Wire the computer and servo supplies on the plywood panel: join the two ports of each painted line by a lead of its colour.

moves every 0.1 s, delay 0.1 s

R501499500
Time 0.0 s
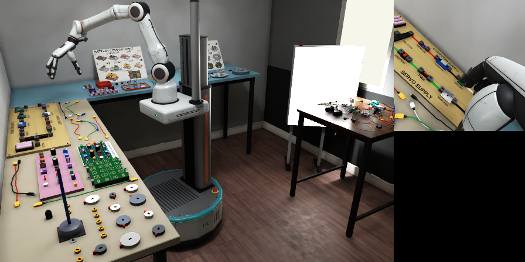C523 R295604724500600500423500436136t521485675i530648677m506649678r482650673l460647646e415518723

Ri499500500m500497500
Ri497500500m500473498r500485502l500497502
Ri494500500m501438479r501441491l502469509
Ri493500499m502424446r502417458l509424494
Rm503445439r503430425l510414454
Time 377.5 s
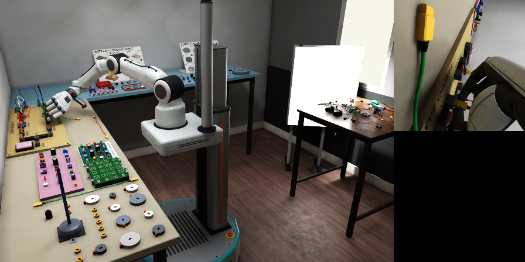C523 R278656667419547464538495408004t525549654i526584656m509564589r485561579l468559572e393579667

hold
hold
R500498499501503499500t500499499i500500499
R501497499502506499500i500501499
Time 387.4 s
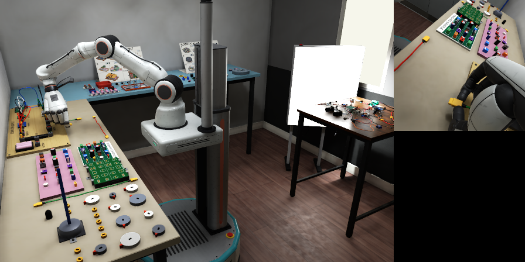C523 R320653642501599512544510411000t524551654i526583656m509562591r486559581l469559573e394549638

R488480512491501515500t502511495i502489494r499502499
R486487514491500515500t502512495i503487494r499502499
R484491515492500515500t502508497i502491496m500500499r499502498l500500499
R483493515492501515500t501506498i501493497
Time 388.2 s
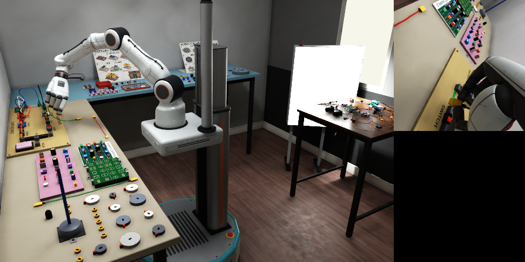C523 R302642654455588485539504408001t525551654i526583656m509564588r485561579l468560572e401546650

R482498515493501517500t502511495i502489494
R483498514493501516500i502488494
R483498515493501516500t503513494i503486492
R483500514493501517500t502514494i503485492
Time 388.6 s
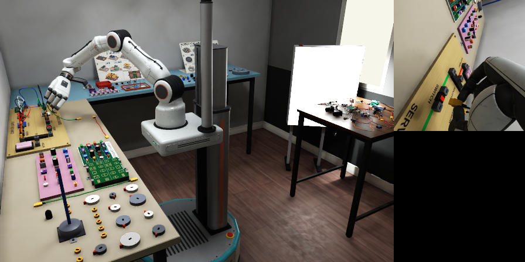C523 R294641659438575477537503407000t525552654i526583656m509564588r485562579l468560572e401551656

R482501514494502517500t502515493i503484491
R481503515494502517500
R481507515494502516500
R486516511495502513500
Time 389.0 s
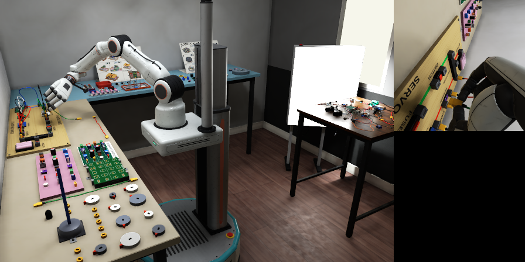C523 R284641666422555472535502406000t525552653i526582656m509564588r485562579l468560572e398559663

R490522507496502510500
R496521503498501507500
R499517501
R501507500
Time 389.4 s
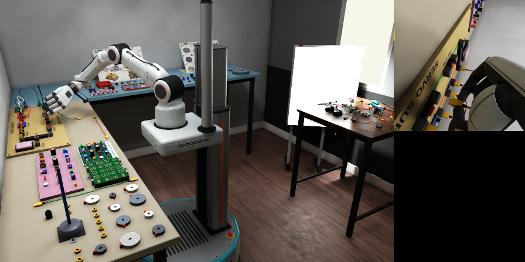C523 R280649668415543470533501406000t525552653i526582656m509564588r485562579l468560572e396568666

Rt502511496i503488494l501500500
R502499499t501507498i501492496m500501499l500500499
Rt501505498i501493496
Rm499500500l501500500
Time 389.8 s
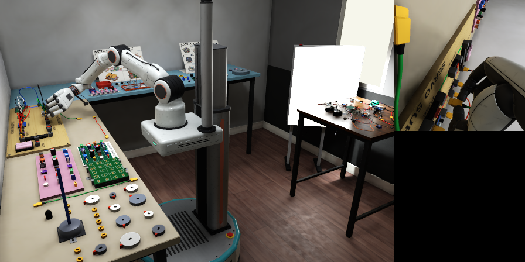C523 R280651668415543471533501406001t525551654i526583656m509564588r485561579l468560571e396568666

Rm500499501
hold
R500498499
hold
